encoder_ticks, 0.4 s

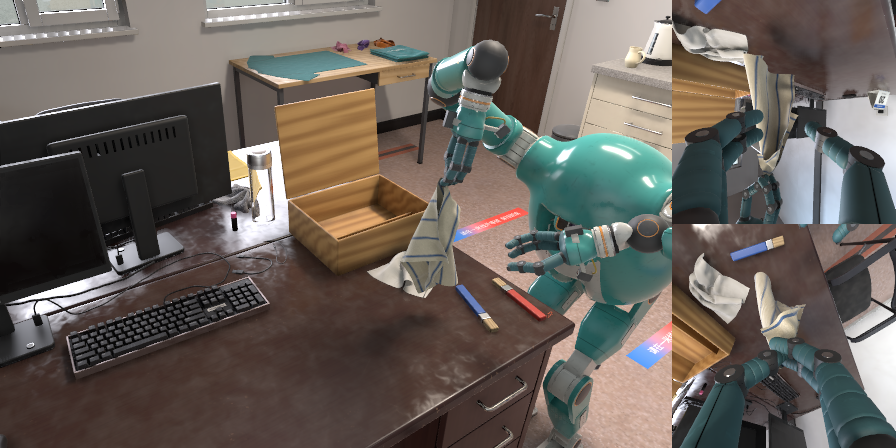R joints 156 47 -81 70 109 -105 -1, 550 -47 367, 25 0 -97, 48 87 12, 0, tips 0 -3 143, 12 -7 142, -12 4 146. L joints 103 98 -57 143 -116 30 138, 479 89 231, 59 -70 -41, 77 64 1, 46, tips 0 32 146, 12 -31 147, -12 -31 147. Torso joints 323. Base. Camera 1256 599 810, -48 -72 -51, -83 55 1
3824,2580,1132,2848,3288,857,2039,0,0,-3,143,12,-7,142,-12,4,146,3225,3168,1400,3680,723,2395,3615,46,0,32,146,12,-31,147,-12,-31,147,323,0,0,2048

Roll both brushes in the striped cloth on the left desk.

3824,2580,1132,2849,3288,857,2039,0,0,19,128,12,-19,134,-12,-18,134,3225,3168,1400,3681,723,2395,3615,46,0,32,146,12,-31,147,-12,-31,147,323,0,0,2048
